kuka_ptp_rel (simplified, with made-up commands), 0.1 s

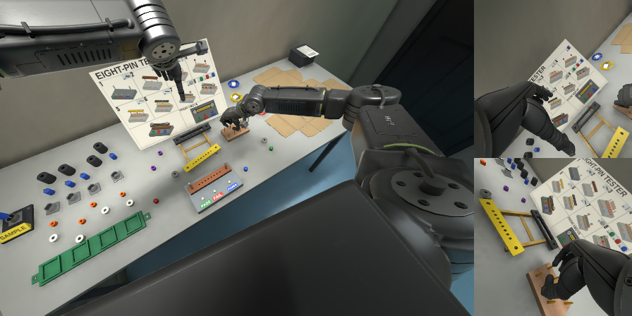R joints 64 51 -87 91 70 -37 6, 560 -195 879, -1 1 -100, 79 62 -1, 9, tips 15 24 90, 15 54 92, 6 36 63, -9 34 56, -18 33 50. L joints 112 10 -106 89 74 -71 84, 567 -46 1120, 0 0 -100, -100 0 0, 81, tips 13 10 103, 18 -89 104, 3 -90 105, -11 -90 102, -24 -88 86. Torso joints 779. Base. Camera 117 -29 1433, 47 -21 -86, -40 -92 0

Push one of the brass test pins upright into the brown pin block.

R: PTP_REL {A1 -0.23, A2 -0.25, A3 -0.01, A4 -0.30, A5 -0.13, A6 0.20, A7 -0.03}
R: GRIP(7.7)
R: SET_thumb({thumb_x -0.6, thumb_y -5.4, thumb_z -0.2})
R: SET_index({index_x -0.4, index_y -3.3, index_z -1.1})
R: SET_middle({middle_x 0.3, middle_y -0.2, middle_z -1.8})
R: SET_ring({ring_x 0.1, ring_y 0.0, ring_z -1.1})
